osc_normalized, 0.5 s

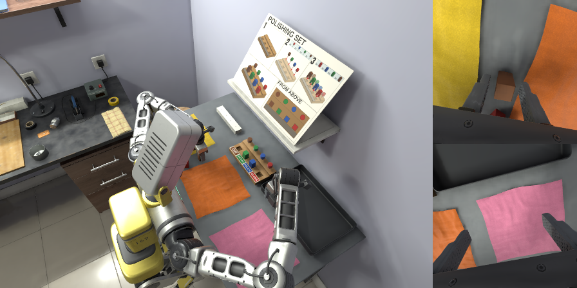R 408 -225 968, 0 0 -100, 0 -100 0, 110. L 313 232 817, 7 0 -100, -2 -100 0, 45. Base. Camera 11 -500 1881, 30 55 -78, 88 -48 -1

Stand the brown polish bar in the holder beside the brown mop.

[0.000, 0.000, 0.000, 0.000, 0.000, 0.000, -1.00, -0.001, 0.000, 0.000, 0.000, 0.000, 0.000, 0.34, 0.000, 0.000, 0.000]
